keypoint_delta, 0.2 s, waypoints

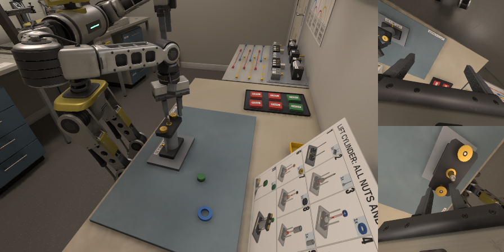R -71 375 572, 0 100 0, -92 0 -38, 35. L -94 167 826, 0 100 0, 7 0 100, 110. Base. Camera 526, -3 60 80, 100 5 0

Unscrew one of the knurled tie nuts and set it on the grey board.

R500500500504499476496499524 L500500500 B500500500
